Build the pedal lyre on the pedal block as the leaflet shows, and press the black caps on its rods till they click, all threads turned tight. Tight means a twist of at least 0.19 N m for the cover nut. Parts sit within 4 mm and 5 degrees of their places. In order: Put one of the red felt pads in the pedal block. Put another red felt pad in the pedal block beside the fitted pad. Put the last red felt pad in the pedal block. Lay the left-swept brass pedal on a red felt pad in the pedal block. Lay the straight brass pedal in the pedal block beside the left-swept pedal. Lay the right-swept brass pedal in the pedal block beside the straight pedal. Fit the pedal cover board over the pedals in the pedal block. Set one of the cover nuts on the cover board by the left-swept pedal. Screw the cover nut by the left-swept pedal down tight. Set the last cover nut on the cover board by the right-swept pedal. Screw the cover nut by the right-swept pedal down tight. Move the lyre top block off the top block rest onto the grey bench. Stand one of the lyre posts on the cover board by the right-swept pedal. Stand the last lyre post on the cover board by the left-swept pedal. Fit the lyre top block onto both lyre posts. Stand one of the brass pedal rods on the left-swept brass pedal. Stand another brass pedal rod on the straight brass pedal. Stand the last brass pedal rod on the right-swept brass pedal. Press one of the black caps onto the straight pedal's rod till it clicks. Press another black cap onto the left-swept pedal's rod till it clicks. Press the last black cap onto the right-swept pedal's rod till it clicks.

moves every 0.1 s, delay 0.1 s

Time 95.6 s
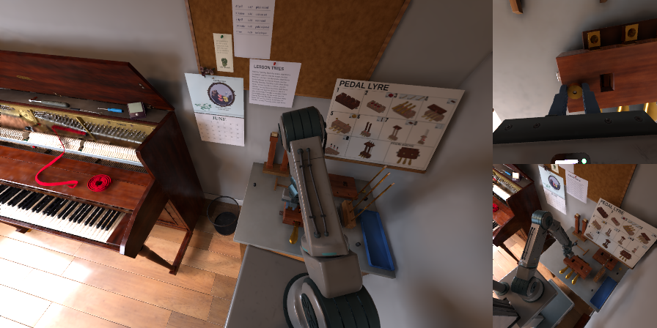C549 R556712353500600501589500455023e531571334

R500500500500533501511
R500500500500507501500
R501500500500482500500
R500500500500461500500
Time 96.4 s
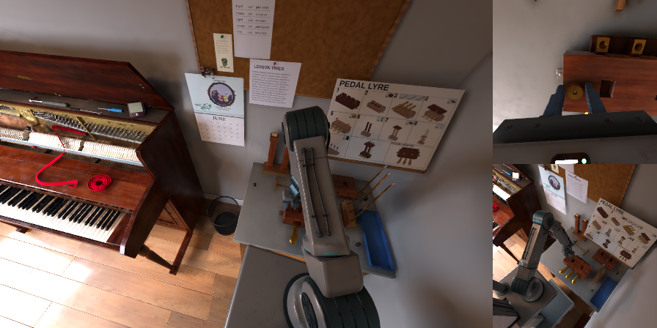C549 R556712354500600500600500503034e535570334

R500500499501443500500
R500500500501443500500
R500499500500443500500
R500500500500443500500
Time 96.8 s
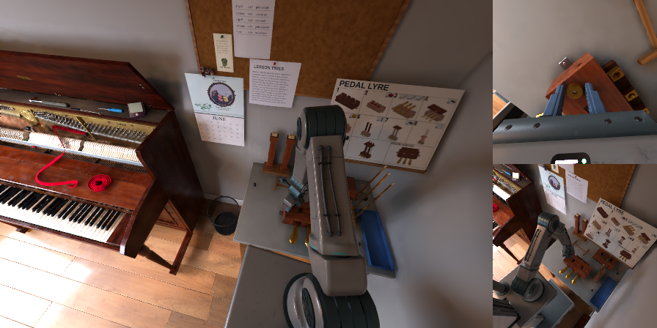C549 R556712353500600501566500575034e544568333

R500500500500444500500
R501500500500444500500
R500500500500444500500
R500500500500443500500
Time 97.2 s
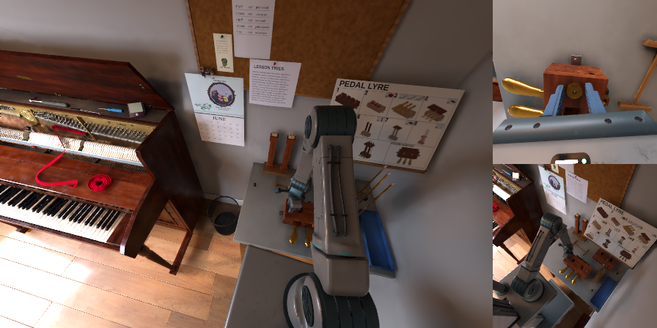C549 R556712353500600501492499600034e550567333

R501500500500443500500
R500500500500444500500
R500500500500444500500
R500500499500444500500
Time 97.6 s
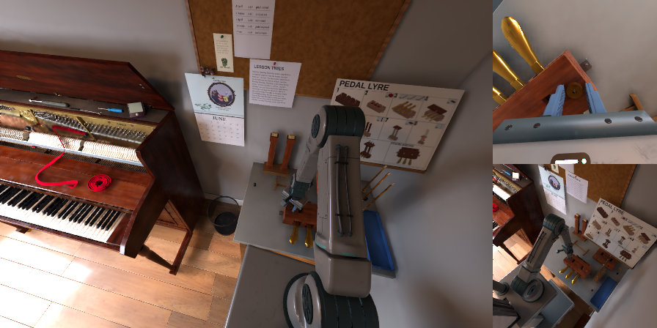C549 R556712354500600501422499563034e554567333

R501500499500443500500
R500500500500443500500
R500500500500444500500
R500500500500444500500
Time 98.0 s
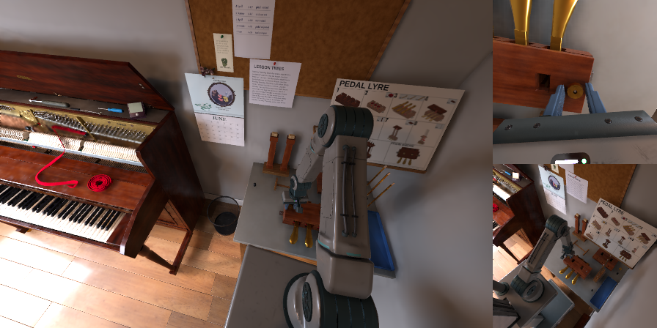C549 R556712354499600501401500487034e558567332

R501500500500444500500
R500500500500443500500e515501498
R500500500500443500500
R500500500500444500500
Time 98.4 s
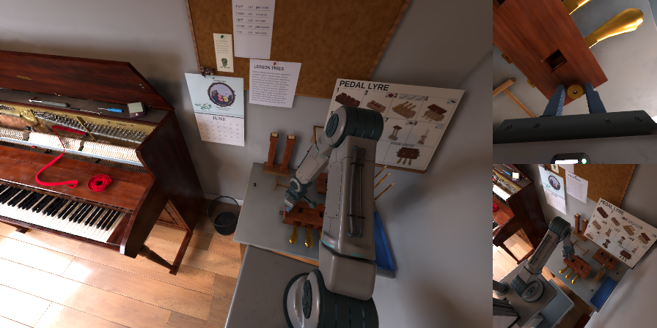C549 R556712353499600500441500419034e563568332

R500500500500444500500
R500500500500443500500
R500500500501443500500
R500500500501444500500
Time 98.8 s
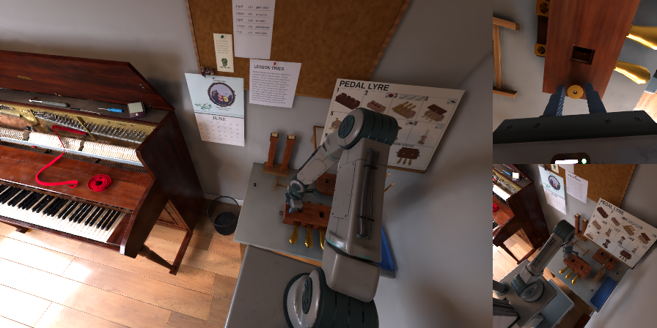C549 R556712354500600500518500402034e571569330

R500500499500444500500
R501500500500443500500
R501500501500443500500
R500500500500443500500
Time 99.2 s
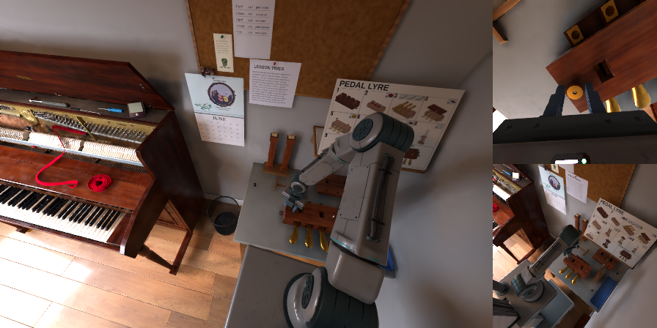C549 R556712353500600500584501445034e580571328

R499499500500445500500
R500500500500453500500
R500500500500465500483e512506497
R500500500500480500500
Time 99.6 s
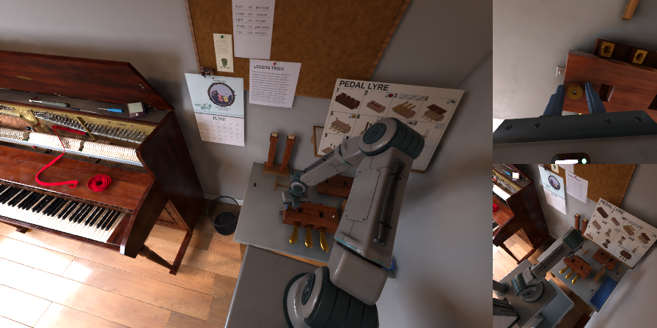C549 R556712354500600500599500514034e586574327

hold
hold
R501500500500500500500
hold
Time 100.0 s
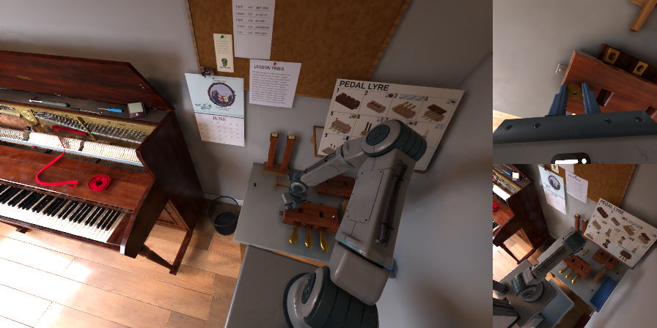C549 R556712353500600500597500525024e589575326

hold
hold
hold
R500500500500513500500
R500500500500527500500
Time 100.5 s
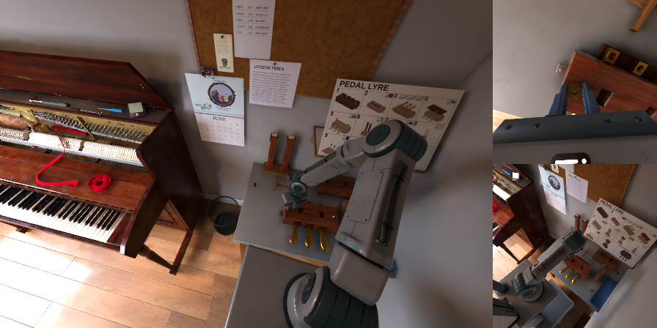C549 R556712353500600500597500525023e589575326

R500500500500541500500
R500500500500550500500
R500500500500556500500
R500500500500557500500
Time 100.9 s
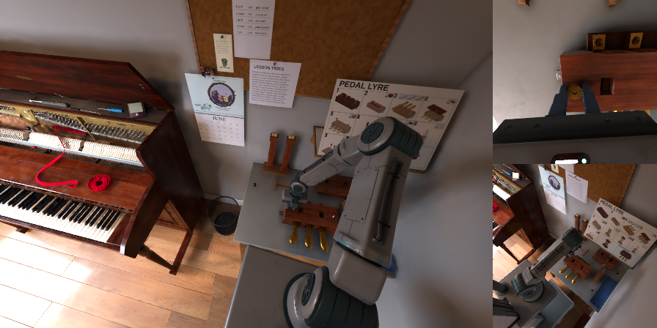C549 R556712353500600500596500473023e584573327

R500500500500557500500
R500500500500557500500
R500500500500557500500
R500500500500557500500
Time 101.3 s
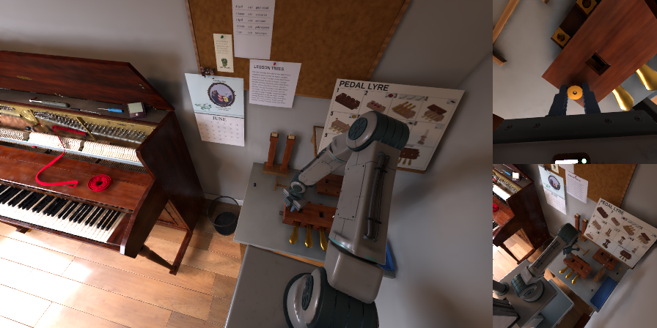C549 R556712353500600500538500408023e574570330

R500500500500557500500
R500500500500557500500
R500500501500557500500
R500500501500557500500
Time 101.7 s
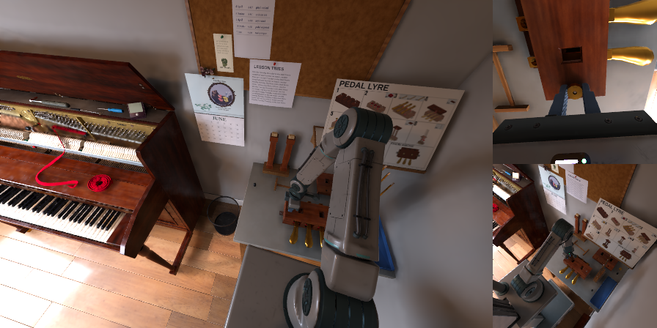C549 R556712353500600500468500405023e567568331

R500500501500557500500
R500500501500556500500
R500500501500556500500
R500500501500557500500
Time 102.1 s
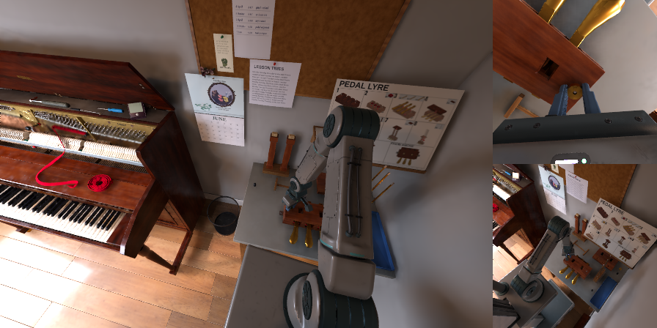C549 R556712353500600500409500457023e561568332

R500500501500557500500
R500500501500557500500
R500500501500557500500
R500500501500556500500
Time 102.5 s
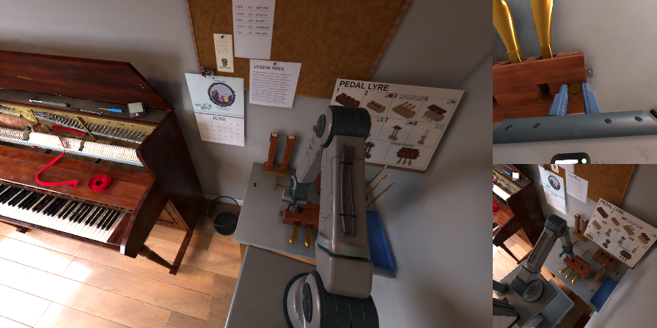C549 R556712353500600500407500536023e556567333

R500500501500556500500
R501500501500557500500
R501500501500557500500
R501500501500557500500
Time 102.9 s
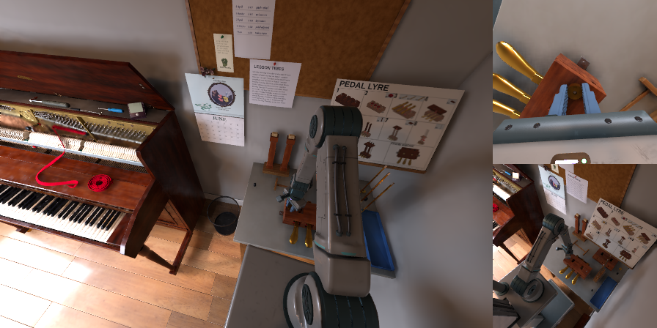C549 R556712353500600500462500592023e552568333

R501500501500557500500
R501500500500556500500
R501500500500556500500
R501500500500557500500e489500500
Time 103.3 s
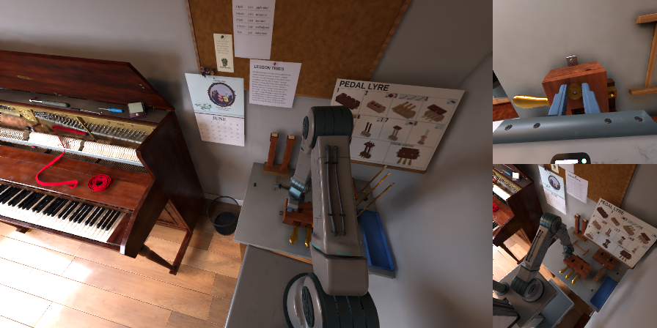C549 R556712353500600500541500591023e548568333

R500500500500557500500
R500500500500557500500
R500500500500557500500
R500500500500557500500
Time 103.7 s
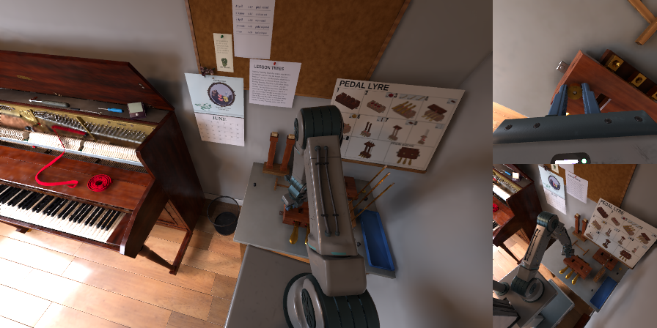C549 R556712353500600501594500533023e542568334

R500500500500556500500
R500500500500555500500
R500500500500547500500
R500500500499533500511
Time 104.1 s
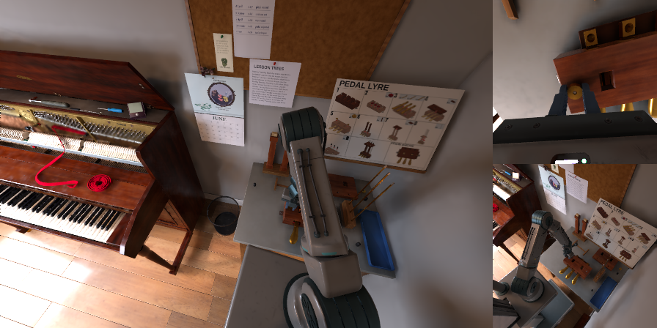C549 R556712353500600501590500456023e532571334

R500500500500507500500
R500500500500482500500
R501500499500461500500
R500500500500449500500
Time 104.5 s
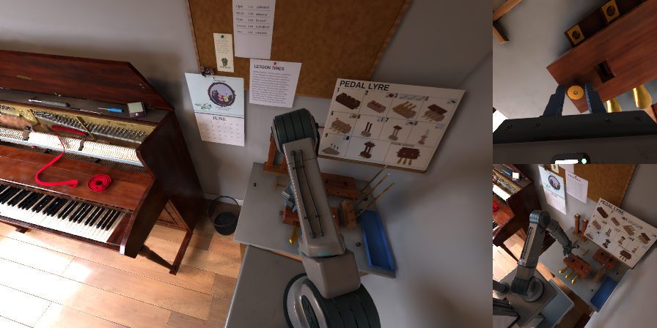C549 R556712353500600501581500441034e530571334

R500500500500444500500
R500500500500443500500
R500500500500443500500
R500500500500443500500
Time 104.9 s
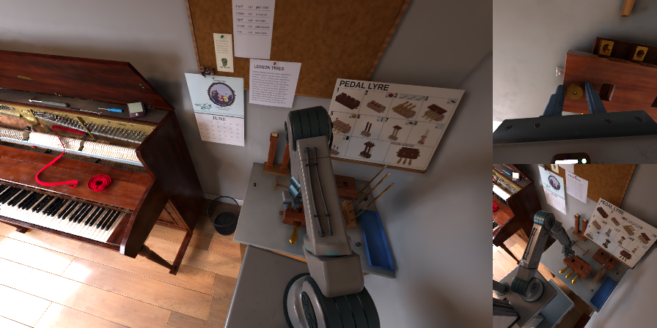C549 R556712354500600500599500513034e538569334

R500500499500443501500
R500500499500443501500
R500500500500443500500
R500499500500444500500
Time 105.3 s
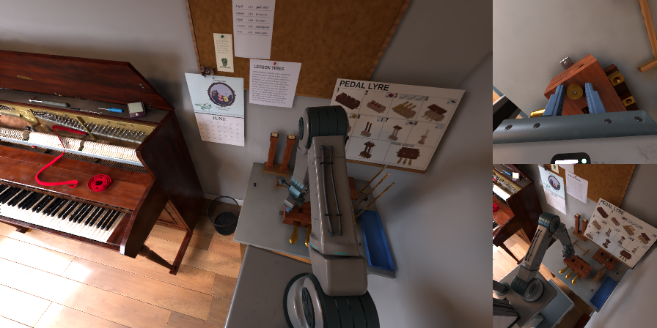C549 R556712353500600500558500581034e547568334

R499499500500444500500
R500500500500444500500
R500500500500443500500
R501500500500443500500
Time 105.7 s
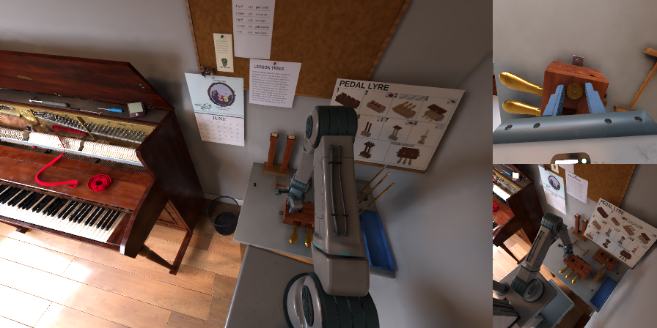C549 R556712353500600500482500598034e551568333

R501500500500443500500
R500500499500444500500
R500500500500444500500
R500500500500444500500
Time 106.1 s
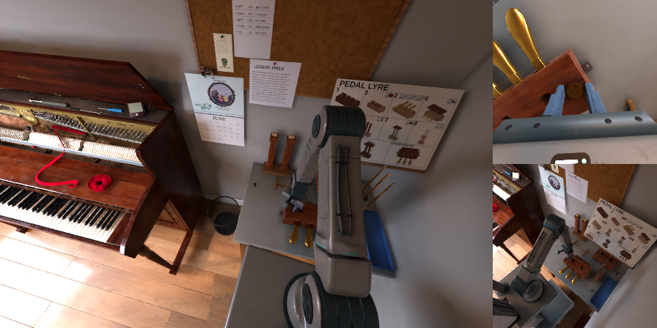C549 R556712353500600501416500554034e555567333

R500500500500443500500
R500500499500443500500
R500500500500444500500
R501500500500444500500
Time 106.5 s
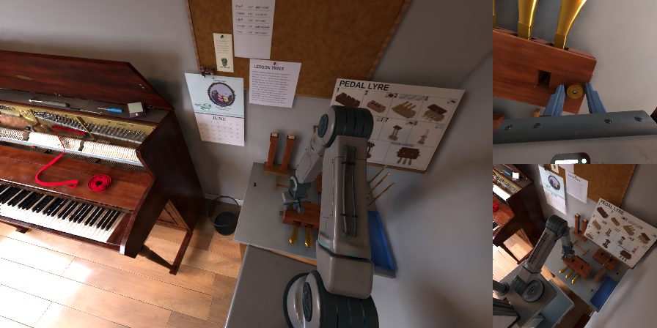C549 R556712353500600501403500476034e559567332

R500500500500443500500
R500500500500443500500e519502497
R500500500500444500500
R501500501500444500500
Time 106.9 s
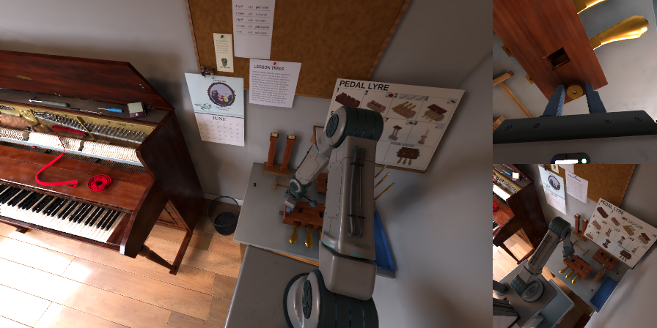C549 R556712353500600500450500413034e565568332

R500500500500444500500
R500500500500443500500
R500500499500443500500
R500500500500443500500
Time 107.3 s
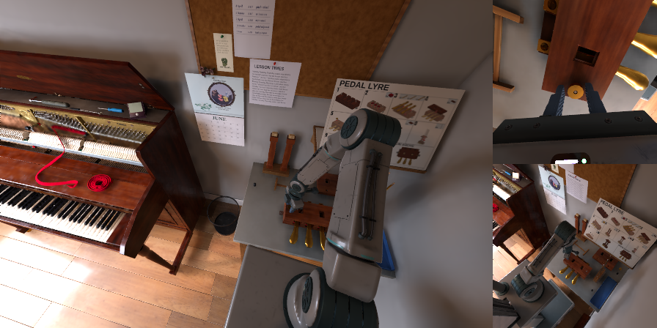C549 R556712353500600500538500407034e576571329

R500500500500444500500
R500500500500444500500
R500500500500443501500
R500500500500445501500
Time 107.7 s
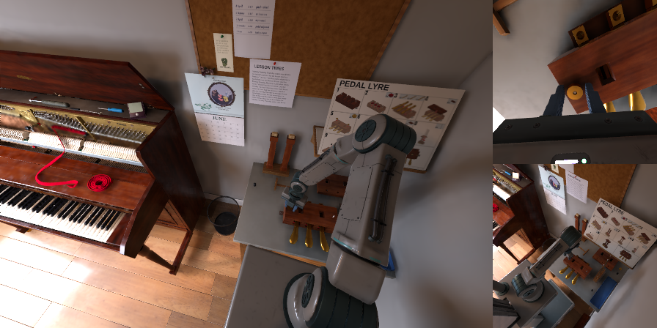C549 R556712353500600500589500454034e582573328

R500500500500453500500
R500500500500464500483
R500500500500480500500
hold
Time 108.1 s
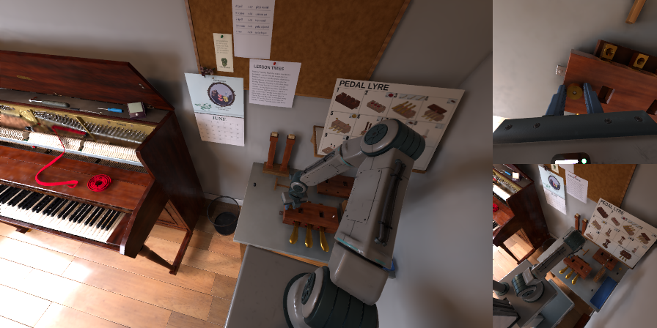C549 R556712353500600500598500519024e588575326

R500500500500499500500
hold
hold
R500500500500512500500
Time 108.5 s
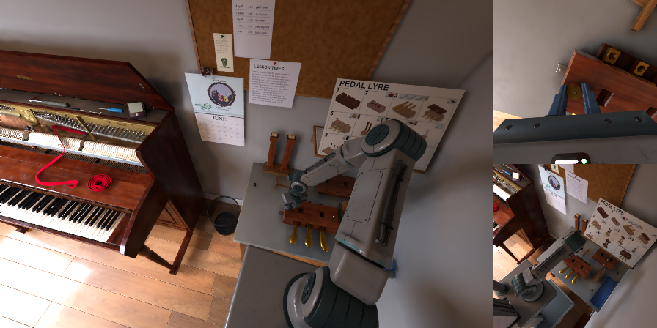C549 R556712353500600500597500525024e588575326

R500500500500526500500
R500500500500541500500
R500500500500551500500e488494503
R500500500500556500500
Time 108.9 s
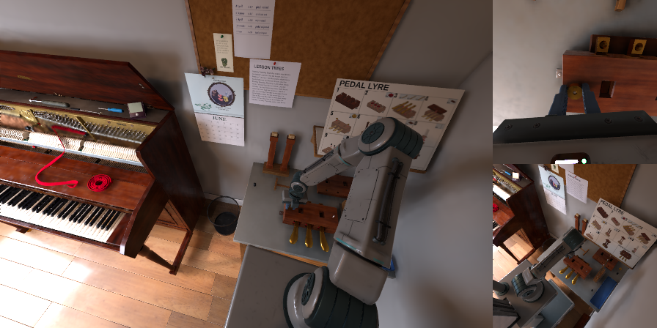C549 R556712353500600500599500483023e586574327

R500500500500557500500
R500500500500557500500
R500500500500557500500
R500500500500557500500
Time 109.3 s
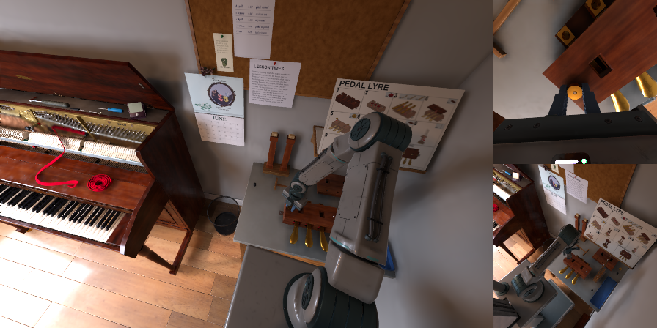C549 R556712353499600500556501417023e579571329

R500500500500557500500
R500500500500557500500
R500500500500557500500
R500500501500557500500
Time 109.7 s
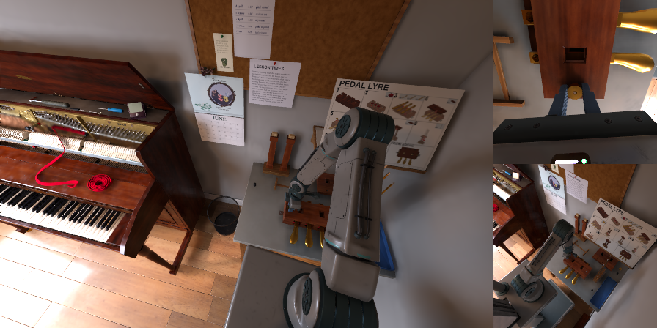C549 R556712353499600501469501405023e567568331

R500500501499557500500
R500500501499557500500
R500500501499556500500
R500500501500556500500
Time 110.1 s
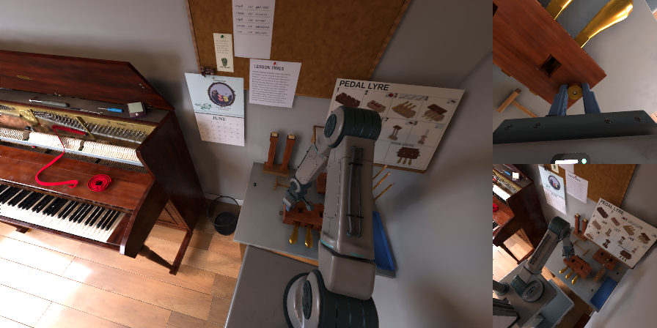C549 R556712353499600500414500448023e562568332

R500500501500557500500
R500500501500557500500
R500500501500557500500
R500500501500557500500
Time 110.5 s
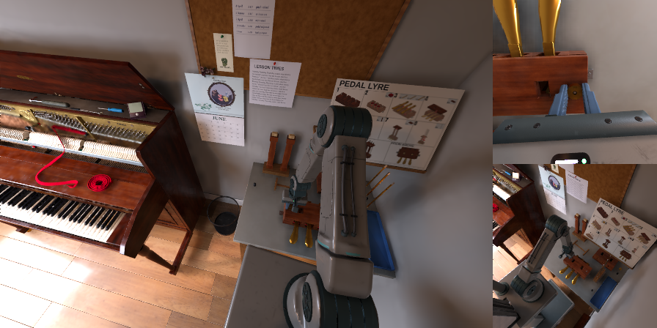C549 R556712353500600500404499526023e558568333

R500500501500557500500
R500500501500556500500
R500500501500556500500
R501500501500557500500
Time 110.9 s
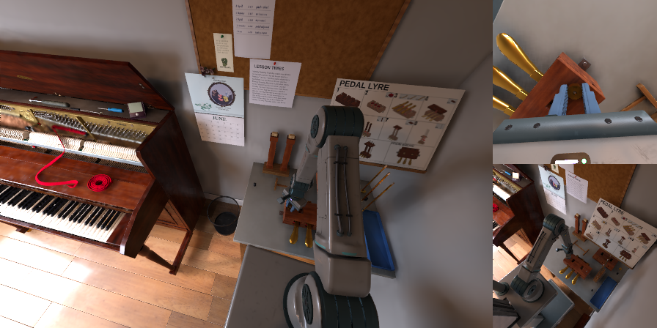C549 R556712353500600501452499588023e554568333

R501500501500557500500
R501500501500557500500
R501500500500557500500e492501501
R500500500500556500500
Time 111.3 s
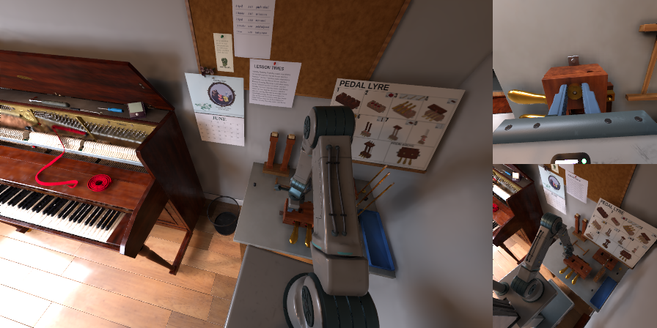C549 R556712353500600501531499595023e549568333

R500500500500556500500
R500500500500557500500
R500500500500557500500
R500500500500557500500
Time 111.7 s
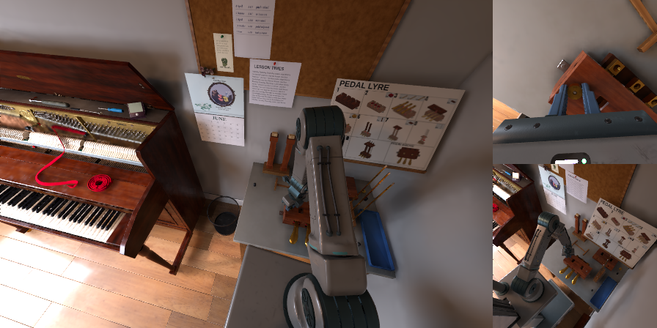C549 R556712353500600501590500543023e544568334

R500500500500557500500
R500500500500557501500
R500500500500555501500
R500500500500546500500
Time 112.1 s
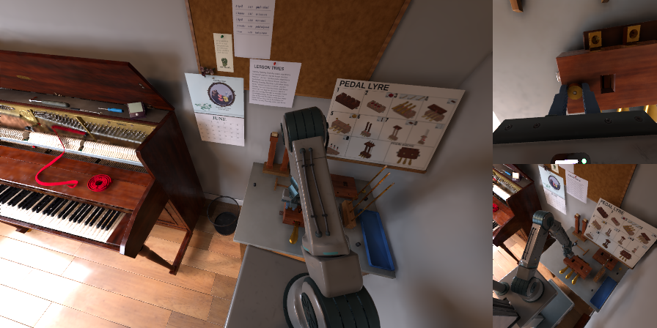C549 R556713353500600501593501464023e535570334

R500500500499533500511
R500500500500507500500
R500500500500482500500
R500500499500461500500
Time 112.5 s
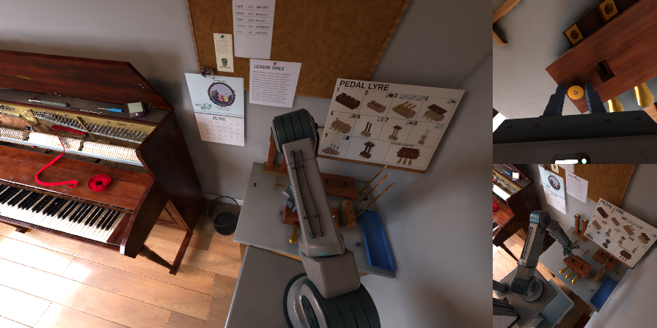C549 R556713353500600501578501437034e530572334

R500500500500449500500
R500500500500444500500
R501500500500443500500
R500500500500443500500
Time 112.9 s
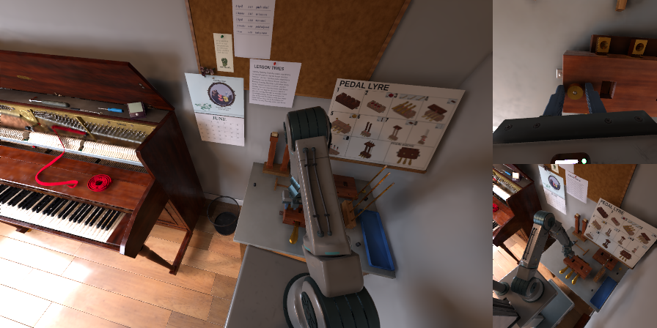C549 R556713353500600500600500503034e537570334

R500500500500443500500
R500500500500443500500
R500500499500443500500
R500500499500443501500
